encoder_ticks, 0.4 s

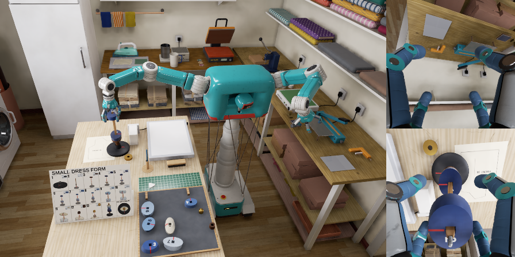R joints 96 123 -110 57 108 -90 88, 152 -814 284, 1 0 -100, -75 -67 -1, 86, tips 0 -48 123, 48 0 123, 0 51 123, -51 0 123. L joints 121 40 -110 74 -66 114 -71, 473 260 375, -23 59 -77, -48 -76 -44, 84, tips 0 48 123, 49 0 123, 0 -49 123, -49 0 123. Torso joints 458. Base. Camera 1603 -623 1257, -79 16 -60, 18 98 4
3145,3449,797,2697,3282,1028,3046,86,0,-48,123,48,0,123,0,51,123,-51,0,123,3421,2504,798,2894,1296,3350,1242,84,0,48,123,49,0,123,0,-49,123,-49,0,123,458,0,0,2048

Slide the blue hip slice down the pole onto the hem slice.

3056,3315,657,2634,3353,1063,3047,71,0,-48,123,48,0,123,0,11,113,-11,0,113,3422,2505,798,2895,1296,3350,1244,85,0,48,123,50,0,123,0,-50,123,-49,0,123,458,0,0,2048
